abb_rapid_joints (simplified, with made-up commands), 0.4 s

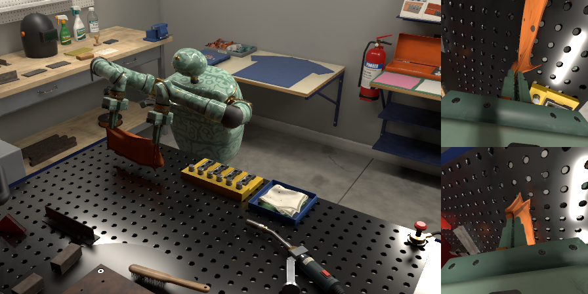R joints 142 39 -100 109 -111 104 -54, 540 -156 172, 32 0 -95, -95 0 -32, 2. L joints 127 29 -81 104 135 -122 28, 540 94 171, 32 -1 -95, -95 1 -33, 5. Torso joints 167. Base. Camera 1786 1235 1026, -74 -49 -47, -56 83 1
T_ROB_R: MoveAbsJ [142.2,38.6,-99.8,108.7,-110.9,104.5,-54.0], v10, fine, tool0;
T_ROB_R: g_MoveTo 2.3;
T_ROB_L: MoveAbsJ [127.2,28.5,-81.4,104.4,134.9,-121.5,27.6], v10, fine, tool0;
T_ROB_L: g_MoveTo 5.1;
Set_torso [167.2];
Set_base [0.0,0.0,0.0];

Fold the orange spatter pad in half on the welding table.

T_ROB_R: MoveAbsJ [144.1,40.5,-97.9,114.6,-104.0,110.6,-52.7], v200, fine, tool0;
T_ROB_R: g_MoveTo 0.0;
T_ROB_L: MoveAbsJ [132.6,29.8,-84.4,110.2,147.8,-120.7,33.1], v200, fine, tool0;
T_ROB_L: g_MoveTo 6.7;
Set_torso [168.5];
Set_base [-0.1,-0.3,0.0];
